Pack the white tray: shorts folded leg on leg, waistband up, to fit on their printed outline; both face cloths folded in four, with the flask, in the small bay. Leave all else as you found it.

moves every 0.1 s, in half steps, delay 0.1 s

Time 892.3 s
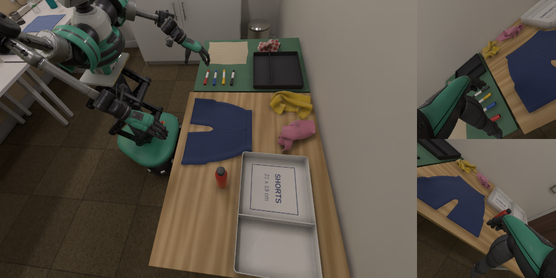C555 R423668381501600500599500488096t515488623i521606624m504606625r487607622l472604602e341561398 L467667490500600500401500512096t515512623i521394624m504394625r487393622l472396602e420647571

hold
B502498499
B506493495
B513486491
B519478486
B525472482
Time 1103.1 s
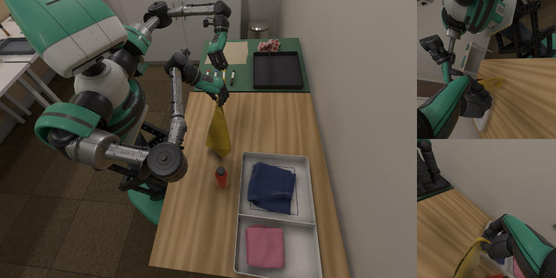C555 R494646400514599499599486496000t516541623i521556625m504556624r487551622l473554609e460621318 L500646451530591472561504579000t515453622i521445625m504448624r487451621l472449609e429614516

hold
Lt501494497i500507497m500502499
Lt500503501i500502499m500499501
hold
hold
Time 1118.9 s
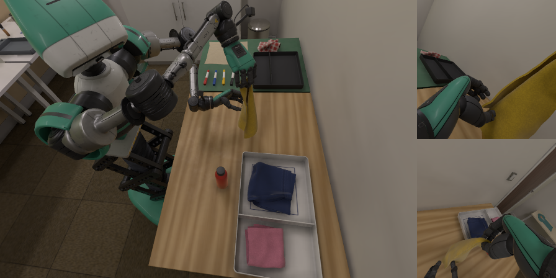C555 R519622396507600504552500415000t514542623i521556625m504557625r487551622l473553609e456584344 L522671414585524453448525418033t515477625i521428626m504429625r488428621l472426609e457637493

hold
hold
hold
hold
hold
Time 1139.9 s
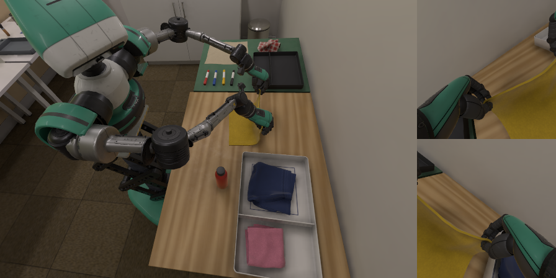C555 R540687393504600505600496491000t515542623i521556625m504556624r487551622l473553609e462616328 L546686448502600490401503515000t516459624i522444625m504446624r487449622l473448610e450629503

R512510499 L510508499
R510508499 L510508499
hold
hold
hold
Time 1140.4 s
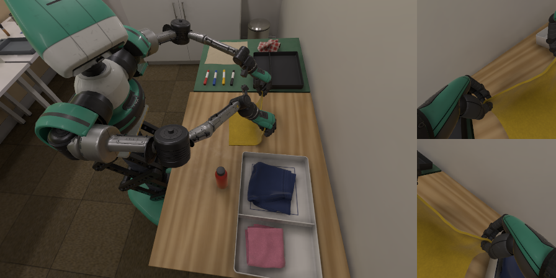C555 R542689393504600505600496492000t515542623i521556625m504556624r487551622l473553609e462618329 L548687447502600490401503515000t516459624i522444625m504446624r487449622l473448610e451630501

hold
hold
hold
L500498502
L500498502500500502500
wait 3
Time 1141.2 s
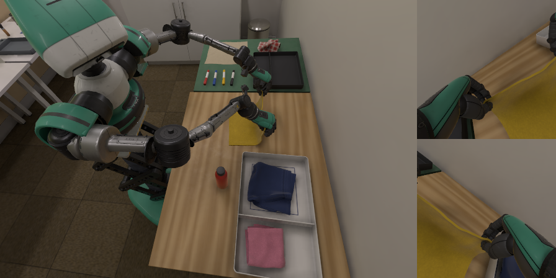C555 R542689393504600505600496492000t515542623i521556625m504556624r487551622l473553609e462618329 L548687447501600490401503515000t516459624i522444625m504446624r487449622l473448610e452630501

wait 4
R496500500 L494500499500500498500
R490500501500500496500 L488500499500500496500
R486500500499498494500 L484500502501500494500
R484498500499498494500 L482500502501500492500
R484500502499500494500e499490492 L480500502499500492500
R482500502499500492500e499490492 L480500502499500492500
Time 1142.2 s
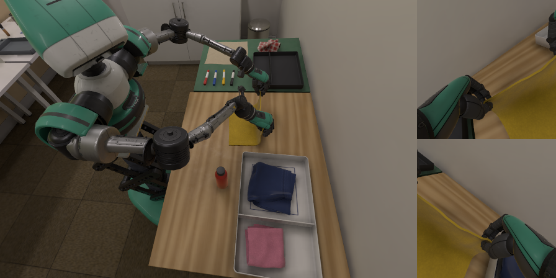C555 R540689393508600505599492492000t515542623i521556625m504556624r487551622l473553609e462616327 L545688448506599491401508515000t516459624i522444625m504446624r487449622l473448610e447629505

R482502502499500492500e496494486 L478502503499500492500
R482500500501500492500e499496488 L476502501499500492500
R480502500499500492500 L476502501499500490500
R480502500499500492500 L476502503501500490500
R478504503499498492500 L476502503499500490500
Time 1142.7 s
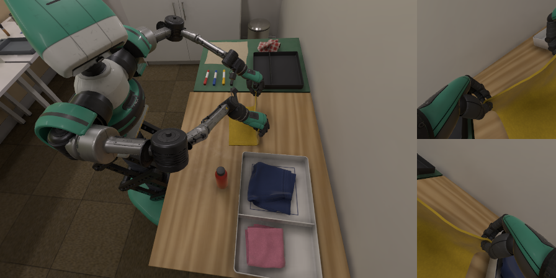C555 R535689393516599504599485492000t515542623i521556625m504556624r487551622l473553609e461615324 L540688448515598490402516515000t516459623i522444625m504446624r487449622l473448610e441627509

R478502503499498490500 L476502503499500490500
R478504503499500490500 L476504501499500490500
R478506501499500490500 L476506501499500490500
R478508501499500490500i499491497 L476508503499500490500
R478508501499500488500 L474508503499500490500
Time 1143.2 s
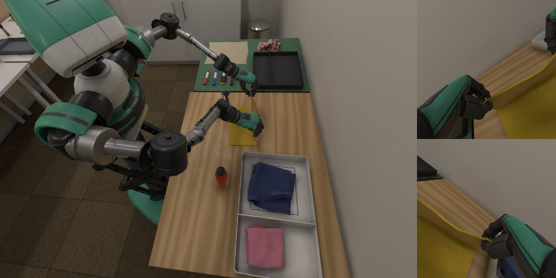C555 R530691394525597503597476493000t515542623i521556625m504556624r487551622l473553609e461616322 L534689449524597489404525514000t516458623i522444625m504446625r487449622l473448610e435626512

R476510501499500488500 L474510503499498488500
R474514501499500488500 L472512501499498488500
R474516503499500488500e498526496 L472514501499500488500
R474516503499500488500e495532495 L474516501498500486500
R476514501499500488500e495532495 L474518501499498488500
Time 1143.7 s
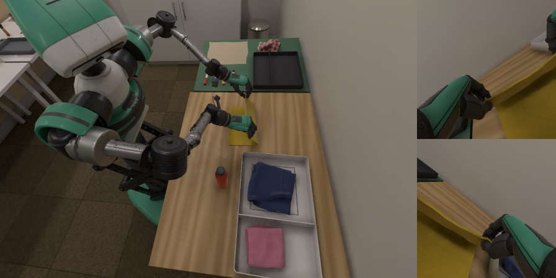C555 R524694394535594502593465494000t515542623i520557626m504556624r487551622l473553609e460622320 L527693450534593489408536514000t516458623i522444625m504445625r487449622l473448610e430625514

R476514501499500488500e496530497 L474516501499498488500
R476518503499498488500e494532497 L476518503499500488500
R480516502499498488500e494532499 L478516503499500488500
R480516500499500488500e492530499 L478516501499500490500
R480518500499500490500e492532499 L478518501499500490500
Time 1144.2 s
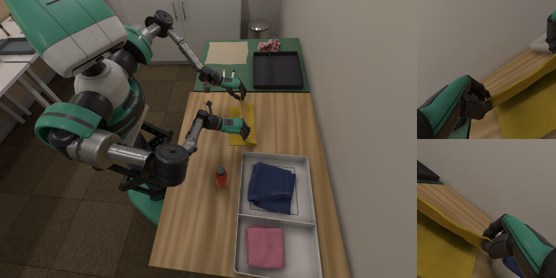C555 R518698395545589501589455495000t515542623i520557626m504556624r487551622l473553609e459630320 L521697450544589488412546512000t516458623i522444625m504445625r487449622l473448610e427625515

R480516502499500490500e492532499 L482518502499500490500
R480520502499500490500e490534501 L480522502499500490500
R482520502501500490500e490532501 L480520502499498490500
R482520502501500490500e488532501 L480520502499498490500
R482522500499500490500e488534501 L482522502499500490500
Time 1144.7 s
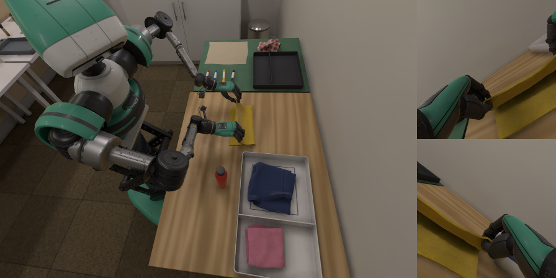C555 R514702395552585500585448495000t515543623i520557626m504556624r487551622l473553609e457636320 L516702451552585487416553512000t516458623i522443625m504445625r487449622l473448610e426627515

R484518500499498490500e486532502 L482522502499500490500
R484520500499498490500e486532502 L482522502499500490500
R484518502499500490500e486530504 L484520502499500490500
R484518502499500492500e486530504 L486518502499498492500
R486516502499500492500e486526502 L486516502499498492500
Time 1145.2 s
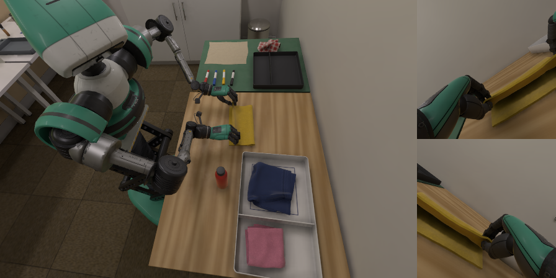C555 R509708395560580500580440496000t515543623i520557626m504556624r487551622l473553609e452646320 L512708451560579487422561511000t516458623i522443625m504445625r487449622l473448610e426631514

R488514499499500494500e486524500 L488514499499500494500
R490510501499498494500e488522499 L490512499500500496500
R496506500 L494506501
L496504500500500498500
R500500500
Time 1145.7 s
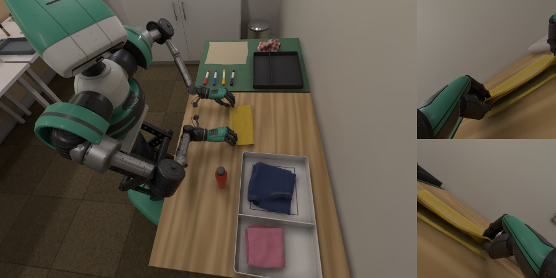C555 R507711396564577499577436498000t515543623i520557626m504556624r487551622l473553609e450651320 L509711451563577487424564510000t516458623i522443625m504445625r487449622l473448610e426633514

L500500500
hold
L500498500
Rt501508497i500491497l500501500 Lt500487495i499510497
R498498500t501503499i500495498m500499500r500503500l500503500 L498498500t500494498i499506498m500501500r500497500l500497500
R496498500t500494501i500501499m500503500r500508500l499508500 L496498502t499505500i499499499m500496500r500492500l500493500
R494498499t500491502i500503500m500503501r500508500l499508500e494510497 L494498503t499508501i499497500m500495501r500492500
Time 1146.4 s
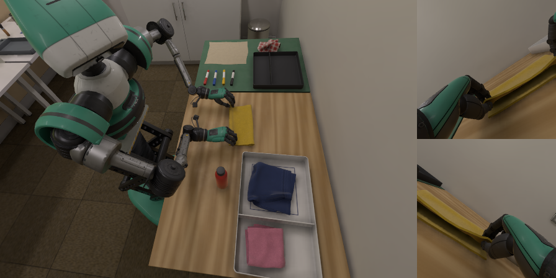C555 R507711396564577500577436498000t515542623i521557626m504557625r487553622l473555609e450651320 L509711451563576486424565510000t516458623i521443626m504445625r487448621l473446609e426633514

R492498499t500489502i500505500m500505501r500508500l500508500e491512495 L492498501t499510501i500496500m500494501r500492500l499492500
R492496501t500492501i500505501m500504501r500505500l500505500 L492496501t499508501i500495500m500495500r500494500l500494500
R492496501t500495500i500505500m500504500r500505500l500504500 L492496503t500506500i500495500m500495500r500495500l500493500
R492498499t500496500i500504500m500504500r500504500l500504500 L490496503t500504500i500495500m500496500r500495500l501494500
R488498499r500503500 L488496501t500503500m500496500
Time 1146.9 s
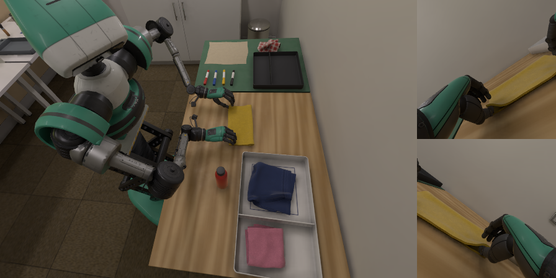C555 R505710396564577500577436497019t515530625i521564626m504564625r487564622l472566609e449652319 L507710452563576486424565510019t515470624i521436625m504436625r487436621l472434610e425632515

R484496500t500498500i500502500m500503500r500502500l500502500 L486496502m500498500
R480496500t500498500i500502500r500502500l500502500 L482496502t500502500i500499500m500498500r500499500l500498500
R478496501 L480496502i500499500r500499500
R478496501m500501500r500502500l500502500 L480494502t500502500i500498500r500498500
R482494502t500499500i500501500m500501500 L484494504i500499500m500499500
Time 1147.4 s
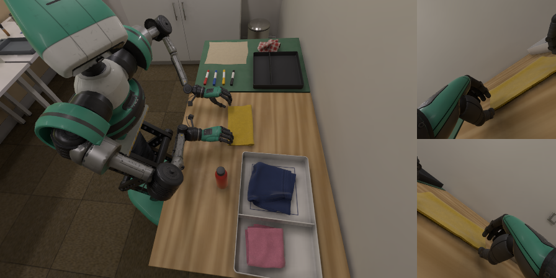C555 R500709396564577500577436498024t515527625i521567626m504567625r487567622l472569609e448653318 L502709453563576486424565510024t515473624i521433625m504433625r487433621l473431609e424629515

R490490501t500498500i500502500m500502500r500502500l500502500 L492492503500500502500i500499500l500499500
R498486502500500504500 L500488502500500504500
R508482501501500508500t500497500i500503500m500503500r500502500l500503500e509484495 L508484501501500506500t500501500i500499500m500499500r500499500
R512478501499500512500i500502500l500502500 L512480501503500508500
R514474502500498516500t500497500i500502500m500503500r500503500l500503500 L516476500501500512500i500499500l500499500
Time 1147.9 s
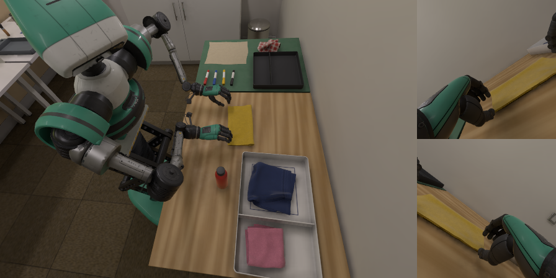C555 R500705396560580500580440498031t515524625i521570626m504570625r487570622l473572609e449651317 L503706454560579487422561511027t515474624i521432625m504432625r487431622l473430609e423625516

R519470504500498518500 L520472502502502514500
R521468504500498520500t500497500i500503500m500502500r500503500l500503500 L522470501502502516500t500501500m500499500
R521468504499496522500i500502500m500502500 L522470501502502516500
R521472506499496522500t500497500i500503500m500503500r500502500l500502500 L522472499502502516500i500499500r500499500l500499500
R521476508498496520500e512472499 L522474501502500516500
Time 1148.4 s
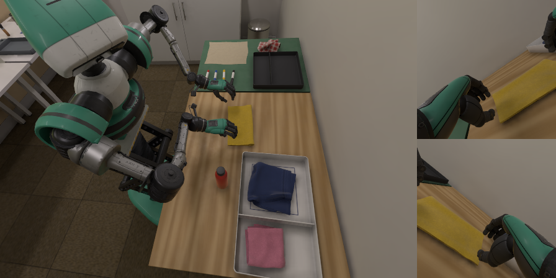C555 R504698397544590501590456500037t515521625i521573626m504573625r487574622l473576609e451645314 L508699454548587488414550512029t515475624i521431625m504431625r487431622l473429609e422619518

R519482508498494518500t500497500i500503500m500503500r500503500l500503500e512472501 L522476501502500514500t500501500i500499500m500499500r500499500l500498500
R519484508496492519500l500502500 L525478503501500512500r500499500l500499500
R521488510494488521500t501497500i500503500m500503500r500503500l500503500 L525480503501500512500t500502500i500499500m500499500r500499500l500499500
R524488511494482521500 L527480503502502514500
R524488513494478521500t500497500i500503500m500502500r500503500l500503500 L529482503502502514500i500499500m500499500r500499500l500499500
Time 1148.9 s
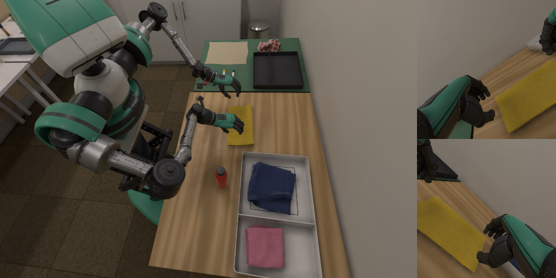C555 R509695400528596500596472508044t515517625i521577626m504577626r487577622l473579610e454639314 L513694454538592488409540513031t514476624i521430625m504430625r487429622l473427609e422617518

R524490513494476521500t500498500 L529482505502500514500i500499500
R522490516492474519500t500497500i500503500m500502500r500503500l500503500 L529482505502500514500t501501500i500499500m500498500r500499500l500498500
R522492516492474517500 L531482504502500514500i500499500r500499500
R518492516496474515500t500497500i500503500m500503500r500503500l500503500 L531484504501502512500t500502500i500499500r500499500
R514496514497474510500e509478509 L531484506501502512500i500499500r500499500
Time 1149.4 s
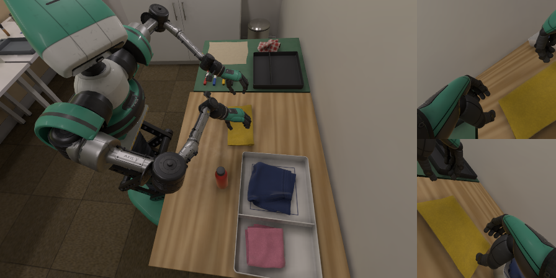C555 R514693404510600498594492534052t515514625i521581626m504580626r487581622l473583610e457632317 L522689455525596489405527514035t515478624i521428625m504428625r487428622l473425609e425619517

R512496513497474506500 L531484506501500512500i500499500m500499500r500499500l500499500
R508498513497476504500 L529482505501500512500t500501500i500499500r500499500
R504500516498476502500t500499500m500501500 L527484507501500510500t500501500i500499500m500499500r500499500l500499500
R504500516498474500500 L525484507501502508500i500499500r500499500
R506502513498474500500 L523484507501502508500t500502500i500499500m500499500r500499500l500499500
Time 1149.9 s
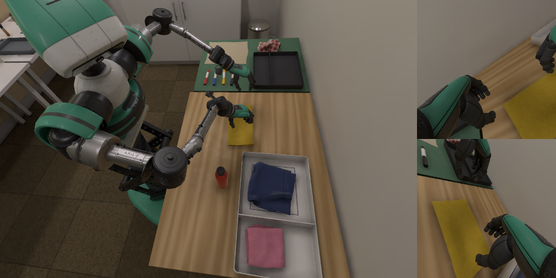C555 R516693408506600497583496555055t515512625i521582626m504582626r487582622l473585610e459629319 L529685457516598490403517515037t515479624i521427625m504427626r487426622l473424610e430622515

R504502514498474500500 L521484508499500506500t500501500i500499500r500499500
R504502514500474500500t500499500i500501500m500501500r500501500l500501500 L519486508499500506500
R504502514500474500500 L515484508
R504504514500474502500 L513484510500502504500
R504504514500472500500 L514484512498502504500
